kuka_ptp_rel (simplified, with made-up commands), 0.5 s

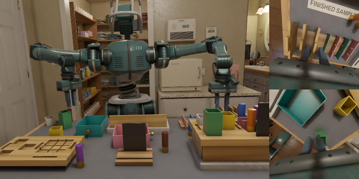R joints 116 68 -120 119 -85 80 -2, 386 -303 131, 0 0 -100, 77 -64 0, 19. L joints 109 60 -124 86 -79 73 14, 489 399 96, 0 0 -100, -14 -99 0, 28. Torso joints 437. Base. Camera 1341 -57 365, -98 7 -18, 8 100 -4

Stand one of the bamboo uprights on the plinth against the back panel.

L: PTP_REL {A1 -2.43, A2 -0.46, A3 -0.21, A4 -0.60, A5 -0.61, A6 -2.40, A7 0.04}
